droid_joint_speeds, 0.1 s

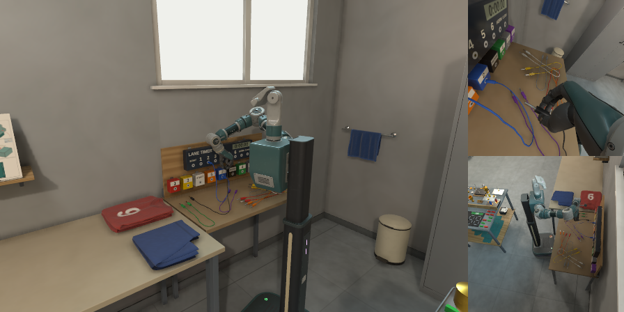R joints 117 27 -122 105 -76 102 14, 480 -150 1025, 23 -6 -97, -52 -85 -7, 9, tips 15 34 124, 23 58 125, 6 58 125, -10 42 56, -22 41 51. Torso joints 707. Base. Camera -601 1145 1556, 59 -76 -26, -79 -61 0

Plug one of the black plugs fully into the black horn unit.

[0.22, 0.65, -0.14, 0.37, -0.27, 0.03, -0.13, 1.00, 0.000, 0.000, 0.000, 0.000, 0.000, 0.000, 0.000, 0.000, 0.000, 0.000, 0.000, 0.000, 0.000, 0.000, 0.000, 0.000, 0.000, 0.000, 0.00]
